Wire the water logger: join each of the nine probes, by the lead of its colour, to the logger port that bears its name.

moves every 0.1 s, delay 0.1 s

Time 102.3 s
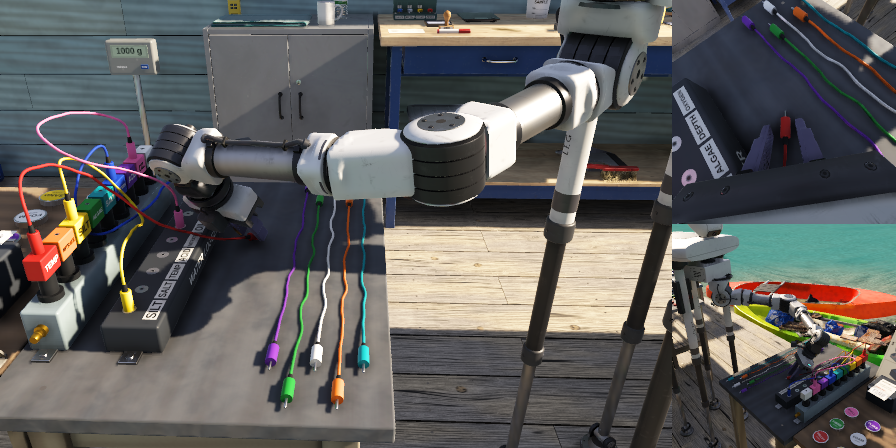C527 R464617466531580552586500449022e530559403

hold
hold
R500503500
R500506500
R500507500
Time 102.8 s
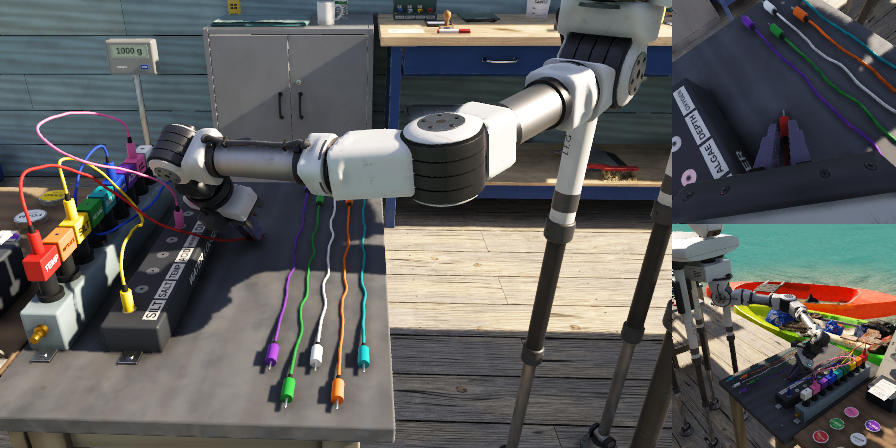C527 R464617465531580552586500449014e530559403

R499507500
R499508500
R500509500
R500508500
R500508500499500500493
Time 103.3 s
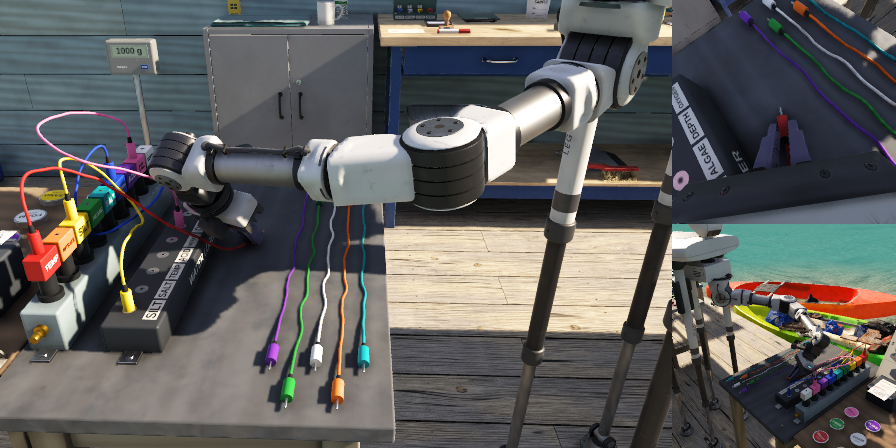C527 R464619465530580552586501449013e530560403

R500508500499500500493
R500508500499500500493
hold
hold
hold
R501495499498501500500
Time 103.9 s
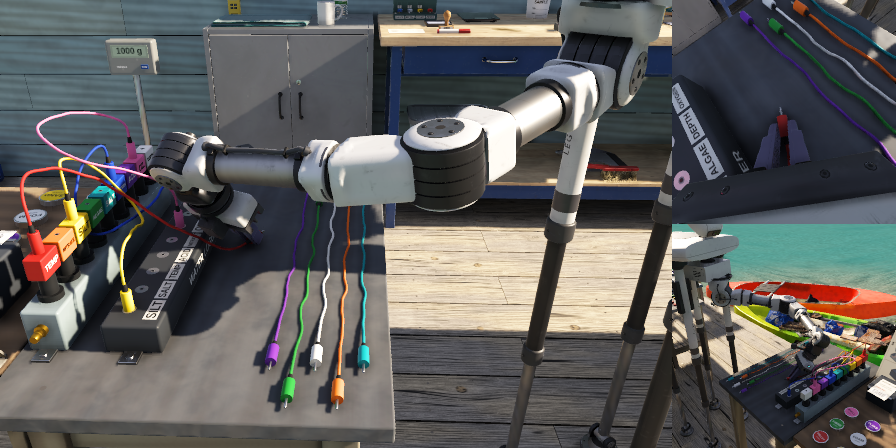C527 R464619466530580552586501449013e530561403

R501483496496502501500
R501471490491507505500e500470496
R501468484486512510500
R500474480483514512500
R499481479483514513500
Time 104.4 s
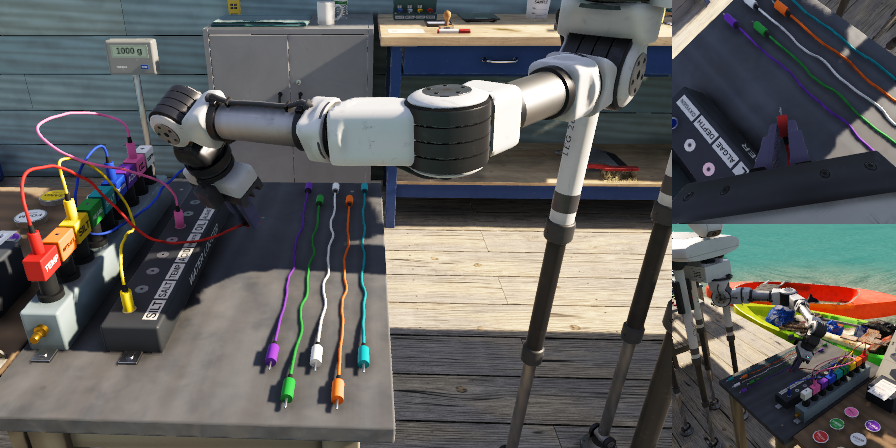C527 R464607459525591531577500436013e531546401

R499484479484515514500
R499484479485515515500
R498484479486515516500e515472490
R497484480487515517500e517474489
R496484481488515518500e520477488
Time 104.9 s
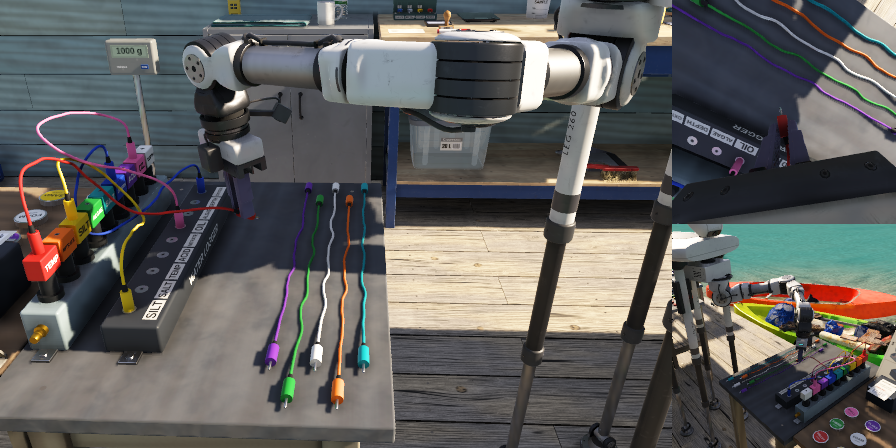C527 R463597448501600501556500417013e537532397

R494484481489515518500e522481487
R492484481490514518500e524484486
R490485482491514519500
R488486482492515520500
R484487482494515521500
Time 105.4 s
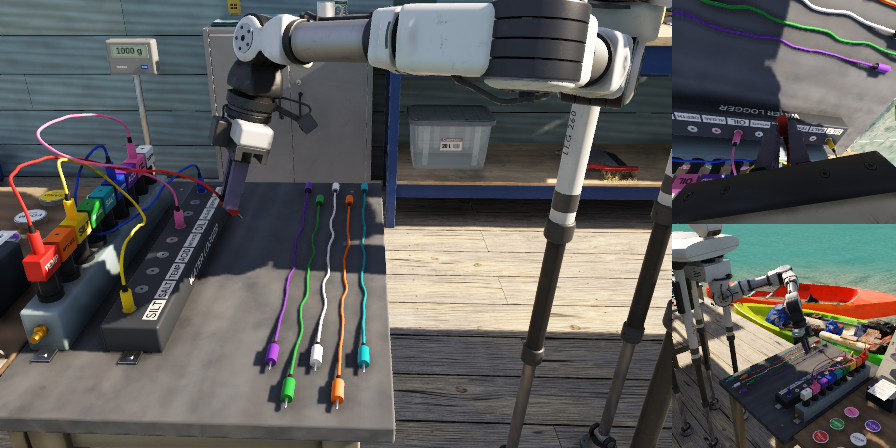C527 R458589438463592488531500405013e550525389

R480489482495515521500e526505484
R475491482496515521500e522511486
R467496482497515521500e518522486
R461502482498515521500e511530489
R463513485499512517500e504533493
